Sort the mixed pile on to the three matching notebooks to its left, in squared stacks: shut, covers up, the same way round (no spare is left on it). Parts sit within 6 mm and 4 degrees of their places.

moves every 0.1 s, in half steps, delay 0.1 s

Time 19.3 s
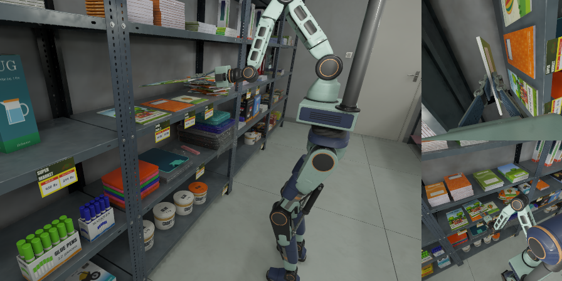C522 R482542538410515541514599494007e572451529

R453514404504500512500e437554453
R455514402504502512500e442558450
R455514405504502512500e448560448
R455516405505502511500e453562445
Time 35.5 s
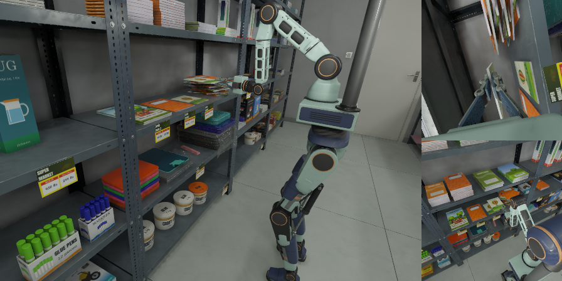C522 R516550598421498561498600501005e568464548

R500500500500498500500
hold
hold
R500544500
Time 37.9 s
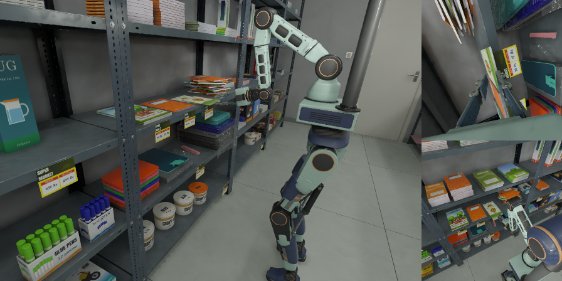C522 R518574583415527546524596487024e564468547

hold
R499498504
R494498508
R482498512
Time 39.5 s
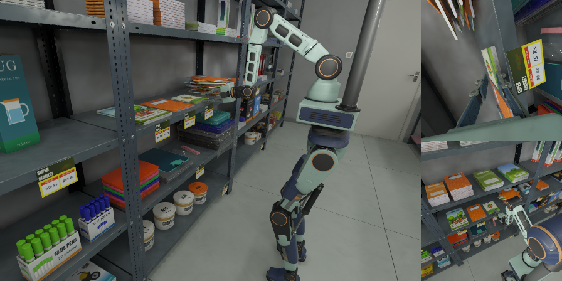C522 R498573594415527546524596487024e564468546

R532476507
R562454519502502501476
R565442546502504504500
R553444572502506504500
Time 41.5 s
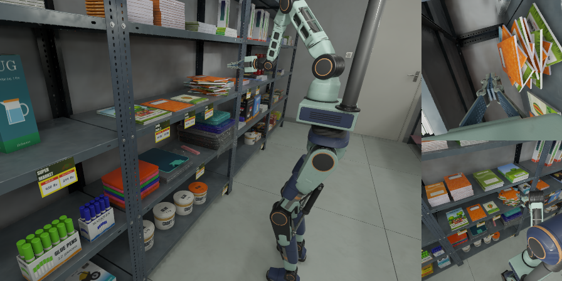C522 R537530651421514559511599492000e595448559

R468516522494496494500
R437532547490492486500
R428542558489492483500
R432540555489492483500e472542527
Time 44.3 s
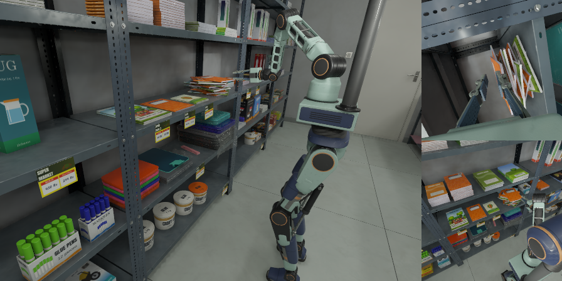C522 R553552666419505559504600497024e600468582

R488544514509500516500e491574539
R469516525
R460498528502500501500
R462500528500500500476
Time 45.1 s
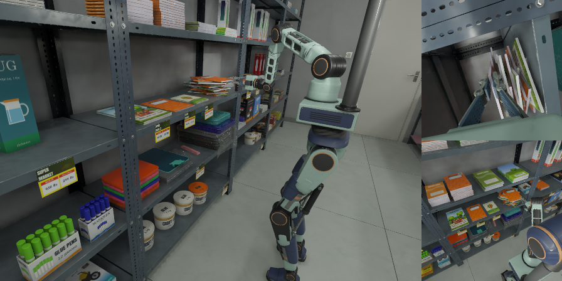C522 R544556673419499558499600500007e597480587

R498474499
R501460498503500502500
R501468498
R500488500
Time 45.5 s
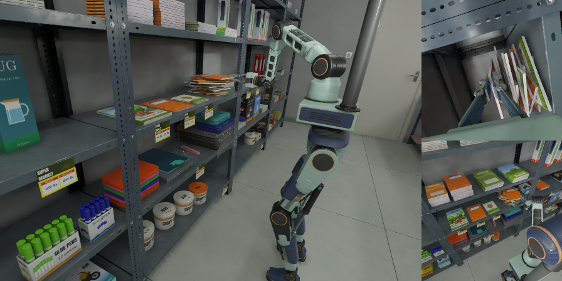C522 R544550673419499559500600501006e597476585

hold
R500498500
hold
R500498500499500504500
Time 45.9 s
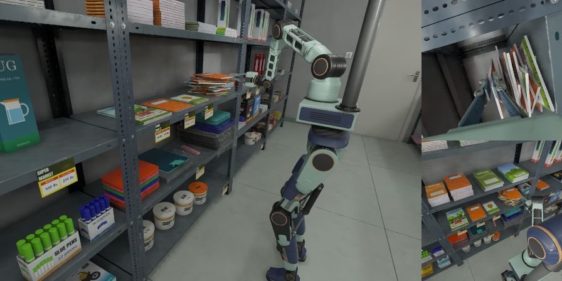C522 R544550673419499558499600501006e597476585

R490498479
R472498441
R461496411501498503500e470470466
R456496403501496503500
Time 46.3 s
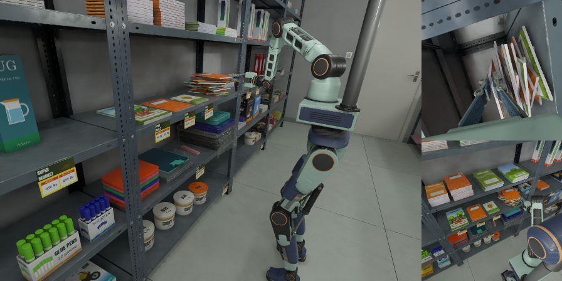C522 R538550659419498558498600501006e594472581

R457498406
R457498406502496501500
R458498405502494501500
R458500405e471484468
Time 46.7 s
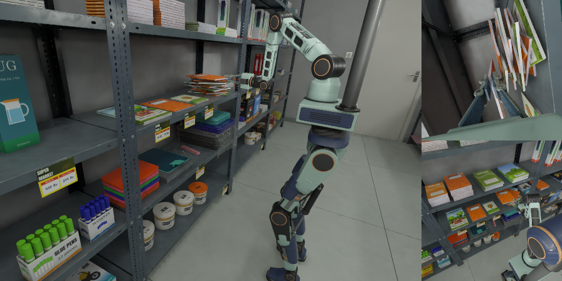C522 R530550641418498557499600501007e589467574

R458500407499496502500e469488467
R457500406e471490468
R459498410501496503500e472492469
R458498407
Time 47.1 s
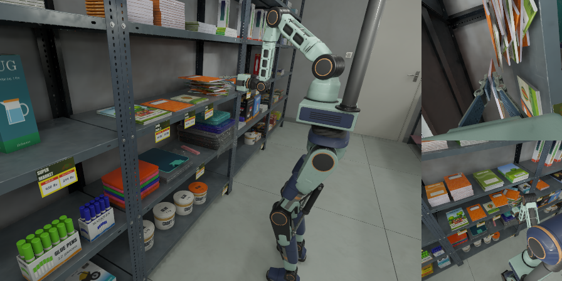C522 R521550620417498556499600501006e582464566

R457500406501496503500
R458500405501496503500
R460500406501494503500
R458498407e468500464
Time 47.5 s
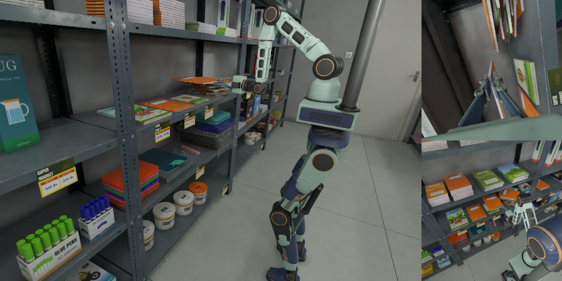C522 R512550600416498554499600502007e576463559

R458498407499496502500e468500457
R458500405499496502500
R458500407501494503500
R459500410499494504500
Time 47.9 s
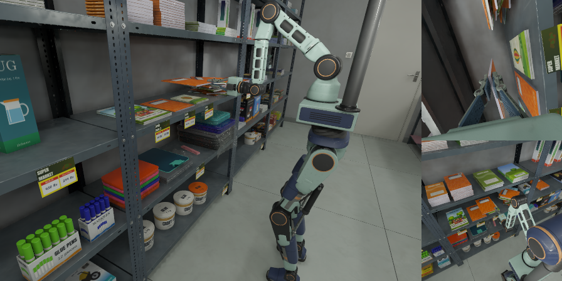C522 R503550579415498552499600501006e570463550

R457498406
R458498405499496502500
R468498426
R486500467
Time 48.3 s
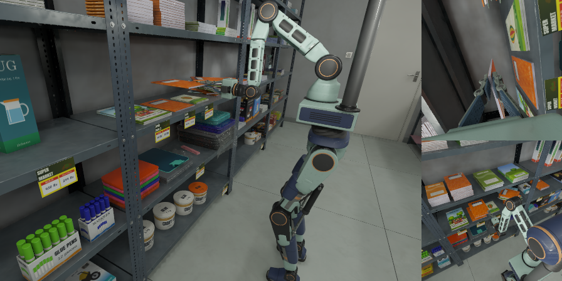C522 R495550560414498551498600501006e564465541

hold
R501498503501498503500
hold
hold
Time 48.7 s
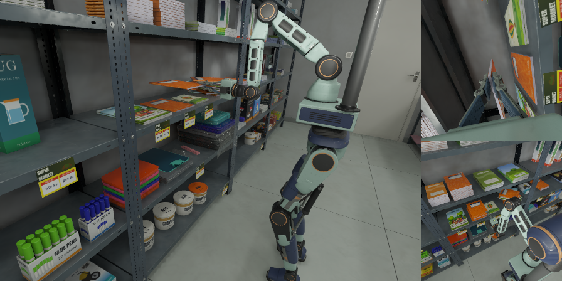C522 R494550559413498550498600501006e564465541

hold
R500542500
R500588500
R497608501e442604504
R499602502e455598503
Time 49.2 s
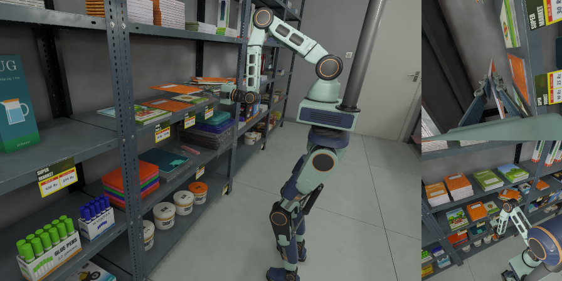C522 R494562559413497550497600501006e555480543

R502584501
R502562501499500497517
R500534500
hold
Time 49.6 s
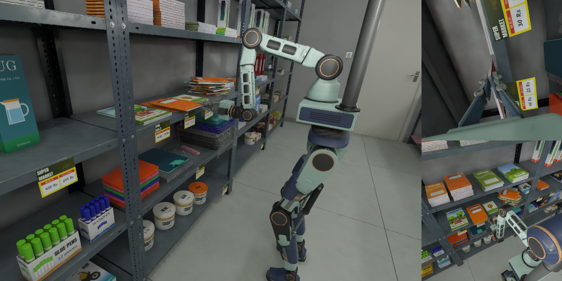C522 R494579560413498549498600502017e551494543

hold
R508502496
R540502476498500499500
R565500457496500495500
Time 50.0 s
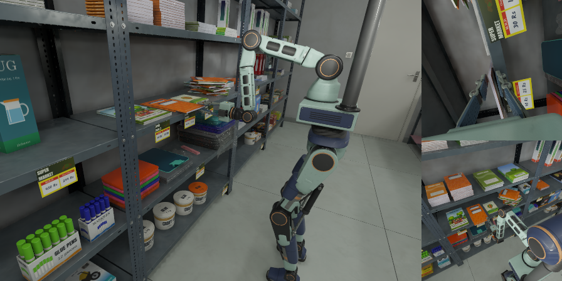C522 R496579559413498549499600501024e550495543

R529488442491502484500
R476476436485502476500
R451472433482500469500
R455474438482498469500
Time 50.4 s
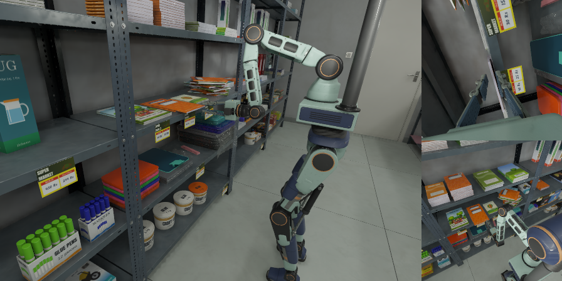C522 R498576546415514550512599493024e554480539

R473482461489498481500
hold
R498500499
hold
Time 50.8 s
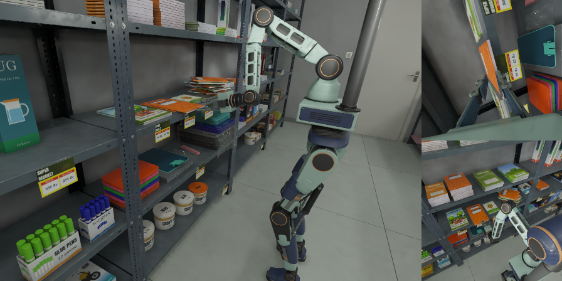C522 R493573539417528548524596486024e558472537

hold
R498500503500498500500
R493500507
R481498514
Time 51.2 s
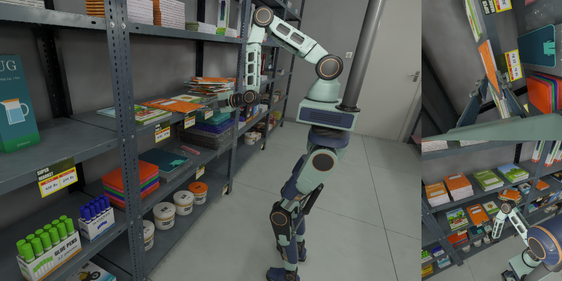C522 R493573540416528547524596487024e558471538

R469498518
R462500521
R461500519
R463500519
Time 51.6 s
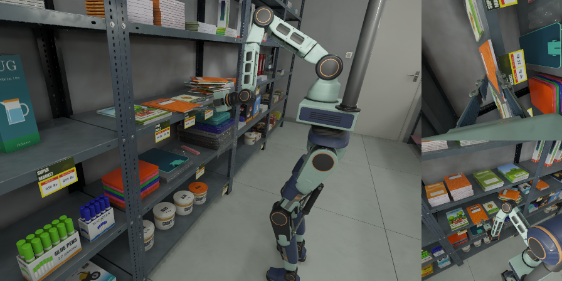C522 R486573544416528548524596487024e559472540

R463500519
R462498521
R466498518
R481500511
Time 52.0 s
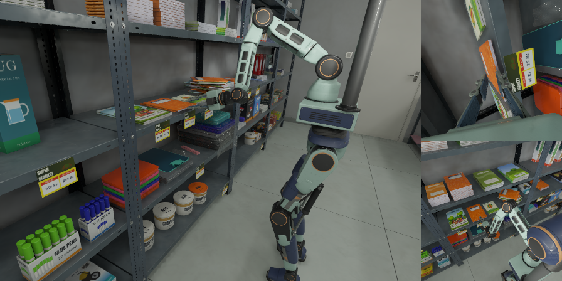C522 R478573548416528548524596486024e559472541

hold
R500500500
hold
R504498501501502503500
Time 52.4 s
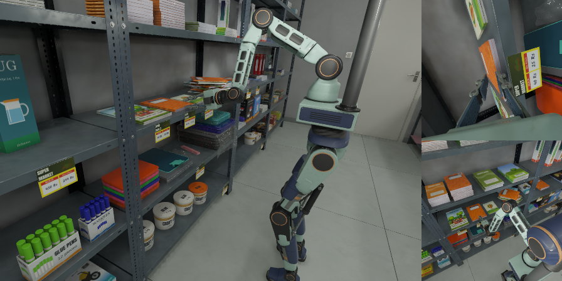C522 R476573549416527548524596486024e559472541

R532484509502502504500
R559470523504502508476
R563466554508502513500
R554474582509502516500
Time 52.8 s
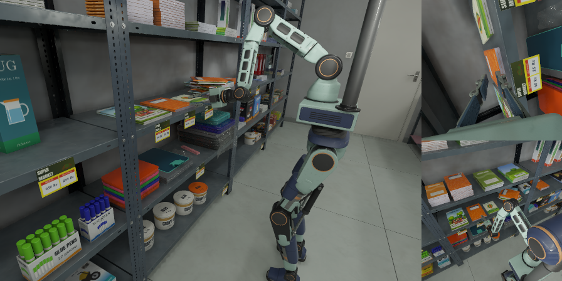C522 R486568554416521549518598489015e562469544

R548478594511504517500
R549478595511504517500
R549478595511504517500
R548476594509504516500e518510538
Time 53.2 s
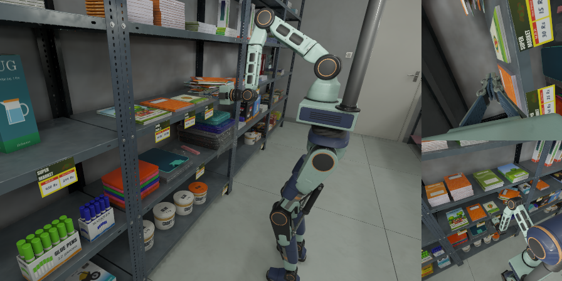C522 R498562578415505553505600497000e566471554

R549474595508504513500
R547472592508504510500
R549470593504504508500
R547468592502504504500
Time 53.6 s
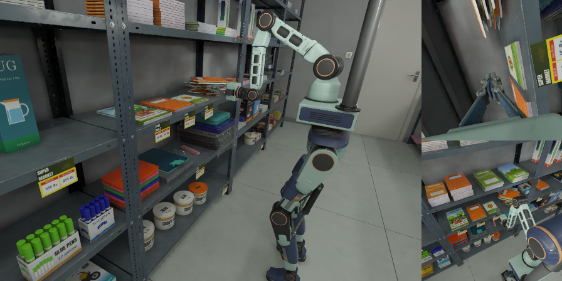C522 R508557596416498554498600501000e573470562

R548466590502504501500
R548464590500504500500
R548462590498504496500e549458506
R547460589497504493500e550454497
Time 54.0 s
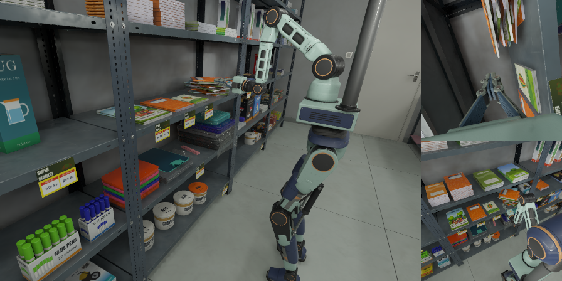C522 R518549616417498556499600501000e584462566

R548458587496504492500e554452495
R549458588494504491500e553454492
R546458586492504490500
R545456588492504490500
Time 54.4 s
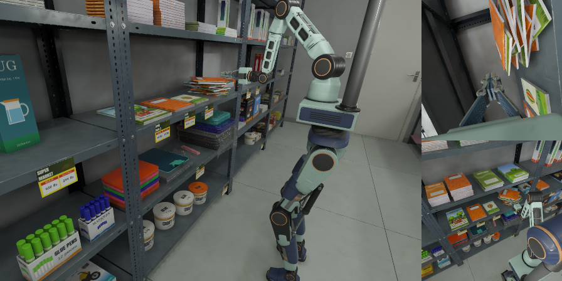C522 R528540635419506558505600496000e595452565

R548458587494504491500
R545460583494504491500
R529474550496502492500
R511492517
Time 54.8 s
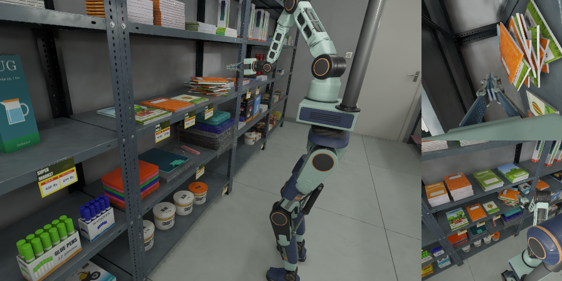C522 R537532651420514559511599492000e604447564

hold
hold
R498500499
hold
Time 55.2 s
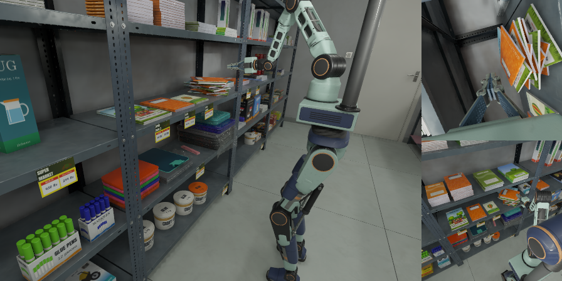C522 R537532651421514559511599492000e604447564

R497500498
hold
R498500499
hold
hold
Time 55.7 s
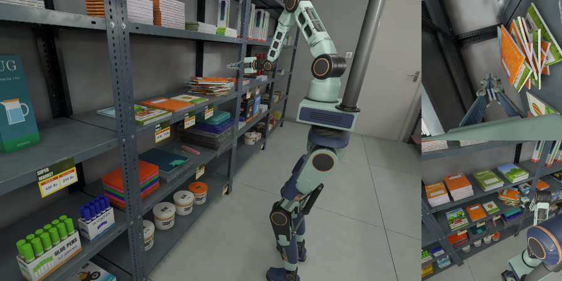C522 R536532651421514559511599492000e604447564

R472516524496492495500
R443532549492482487500
R432542558489480483500e476544539
R435538558491480482500e474550538
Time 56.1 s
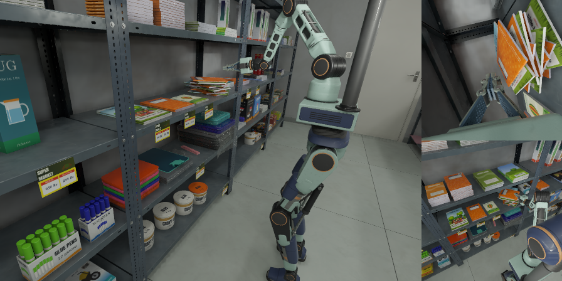C522 R526538659416523549520597488000e600454570

R436536553491480482500e478556540
R438538557491482482500e477564542
R439538555492482483500e472572542
R442540550496484485500
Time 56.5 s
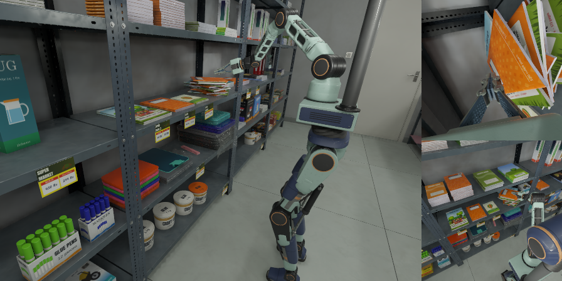C522 R512546671414538533535593486000e595468579

R462544535497492491500
R483542518499496494500
R517524511
R543508514
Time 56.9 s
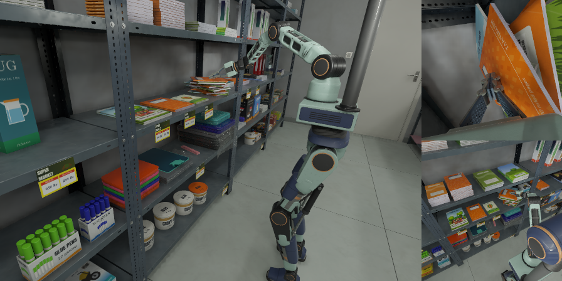C522 R508554675414542528540591487000e592478584

R557508519500502500500
R555508518
R534508511
R514508504
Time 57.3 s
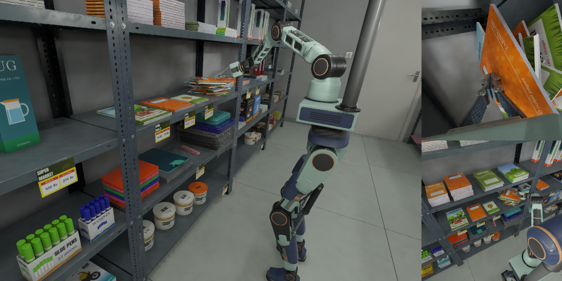C522 R518554679414541529539591487000e597478586

hold
hold
R503492499
R509478501500502500524
R543476504505502511500
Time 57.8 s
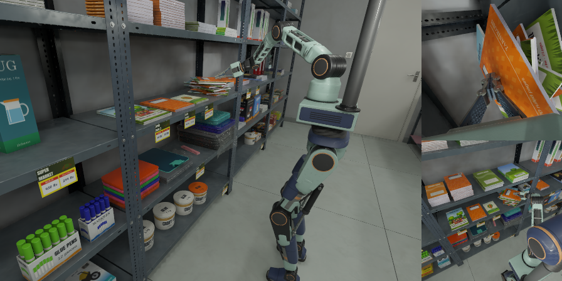C522 R518552679414542529540591487000e597476585

R580488506507500522500
R600496509508500527500
R600496509510500528500
R591500508510500528500
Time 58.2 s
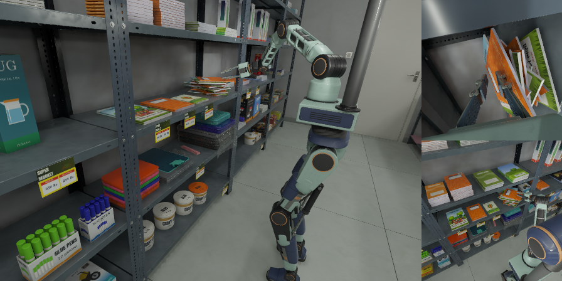C522 R535549680409526532525597492024e610476590

R582510507510500528500
R553536507510500528500
R516554506508500524500
R479540510504500515500
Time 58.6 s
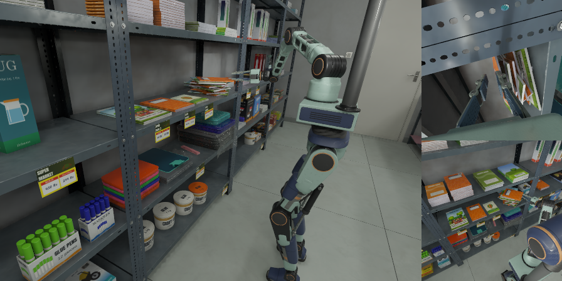C522 R549556682406502534502600499024e619490598

R460512514
R453500517
R456500516500502500476
R473502511
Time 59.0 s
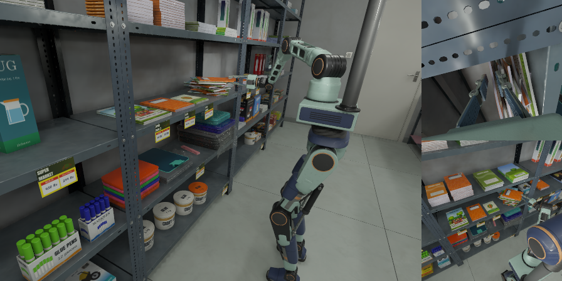C522 R541558685406499534500600500023e615496599

R486502503
hold
R501492498500500500500
R503474499
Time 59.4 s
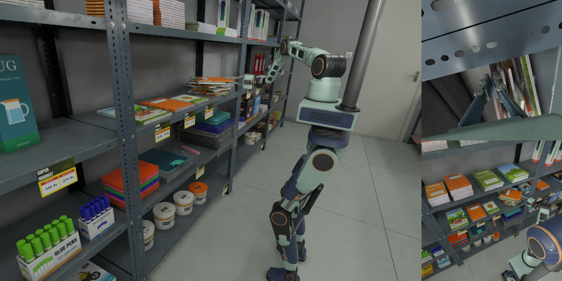C522 R539558686406500534500600500007e614496599

R502460501501500503500
R500468500
R498488499
hold
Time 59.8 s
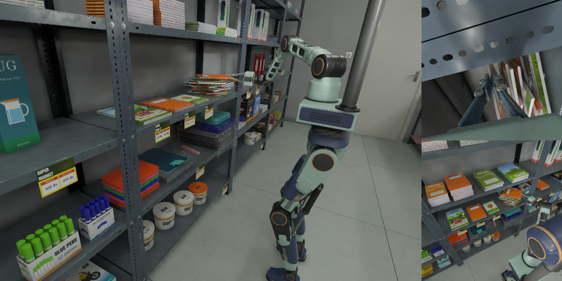C522 R539552686406499534500600500006e615492598

R500498500499500504500
hold
R498498492501500503500
R484494456501506503500
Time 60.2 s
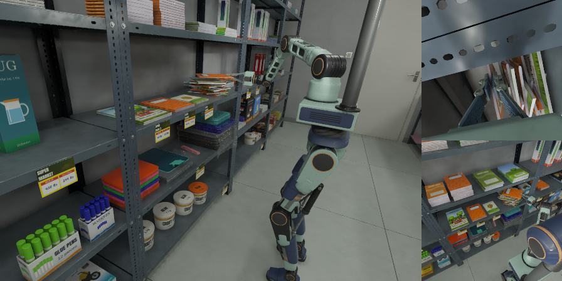C522 R539552685406498534498600501006e615492598

R469492417499512502500
R459490396498512499500
R458492393498510499500
R460492398499510502500e466444461
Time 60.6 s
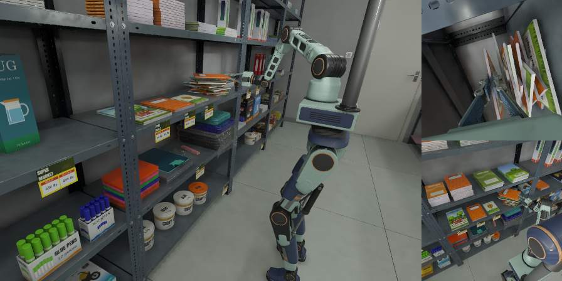C522 R533550668410499544499600500006e610476590

R459492396499512502500
R457492395500512500500
R461492397500512500500
R459492396499512502500
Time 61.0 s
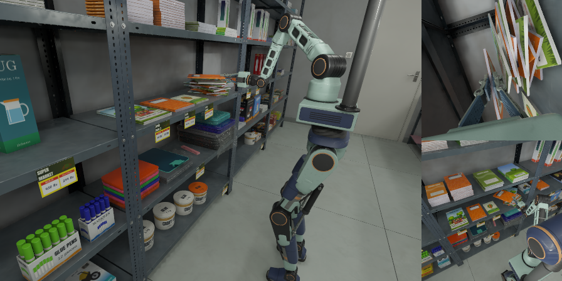C522 R524549645416500554500600500006e602465581

R460492398497512501500
R460494398499510502500
R461498397499512502500
R463510401499512502500
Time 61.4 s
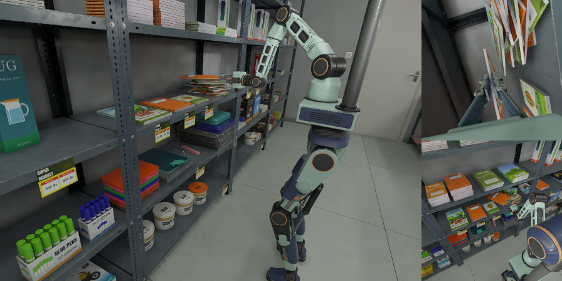C522 R516548623422502563501600499006e593461572

R463520401501512503500
R463526403501512503500e427538473
R461530404501512503500
R462530402502512504500
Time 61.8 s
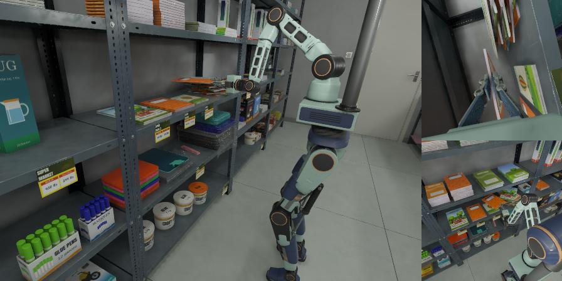C522 R508552601430502571501600499007e577468566

R463532403502512504500
R463532403501512503500
R463532401501512503500
R463532403501512503500e433556434
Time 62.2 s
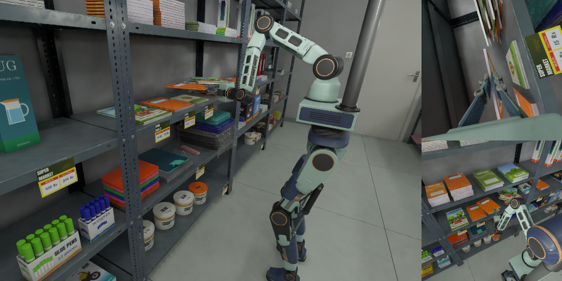C522 R499560577439500579500600500007e562482557

R463532403501512503500e431544401
R465530402501510503500e438530380
R466532400501510503500e448530372
R467534408499512502500e462532374
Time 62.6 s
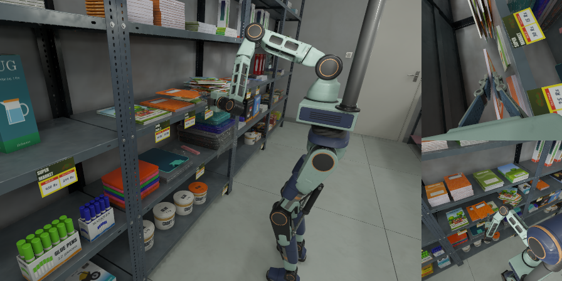C522 R492567558446498584499600501007e548490532

R469536420499510502500e472536376
R481540449500504500500e485532411
R493542481500502500517e492530447
R498526499
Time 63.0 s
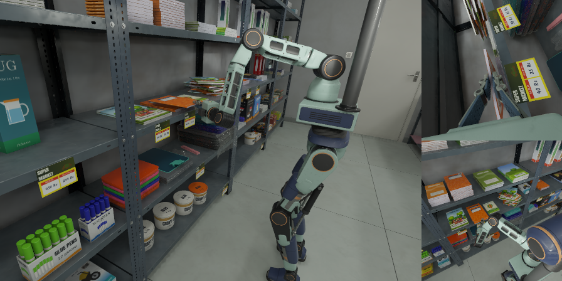C522 R487575544453498588499600502007e544498512

R500508500
hold
R504500493
R521502458498498499500e505486453
